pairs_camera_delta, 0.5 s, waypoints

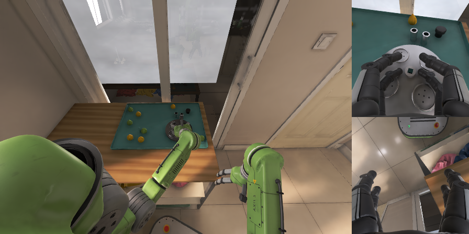R 252 298 557, 0 70 72, -91 -30 29, 126, tips 18 -74 147, 18 74 147, -18 74 147, -18 -74 147. L 18 55 809, -17 -19 97, 98 -15 14, 32, tips 18 24 146, 18 -24 146, -18 -24 146, -18 24 146. Base. Head 25 46. Camera 667, 0 -70 -72

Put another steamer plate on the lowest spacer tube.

R: position x=-1 y=+0 z=+0 | L: position x=+0 y=+1 z=+1 rotation rx=-0.6 ry=-0.2 rz=-0.5 grip=-12 thumb thumb_x=+0 thumb_y=-8 thumb_z=+0 index index_x=+0 index_y=+8 index_z=+0 middle middle_x=+0 middle_y=+8 middle_z=+0 ring ring_x=+0 ring_y=-8 ring_z=+0 | base forward=+0 left=+0 turn_left=+0.0 | head pan=-0.1 tilt=+0.0
